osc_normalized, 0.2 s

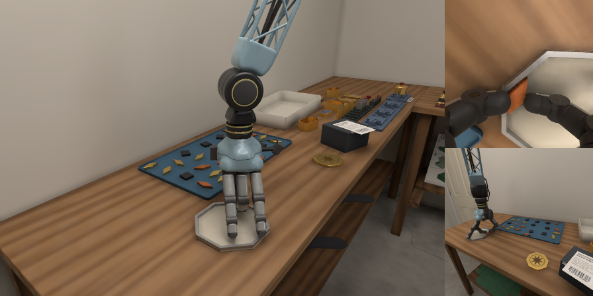R 671 104 19, 0 4 -100, -40 92 3, 13, tips 0 -21 158, 30 113 166, 0 15 161, -30 113 166. Camera 515 715 445, 28 -87 -41, -96 -30 -2

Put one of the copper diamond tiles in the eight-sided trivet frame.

[0.000, 0.000, 0.002, -0.004, 0.009, 0.000, 1.00, 0.000, 0.000, 0.000, 0.000, 0.000, 0.000, 0.000, 0.009, 0.003, 0.000, 0.000, 0.000]
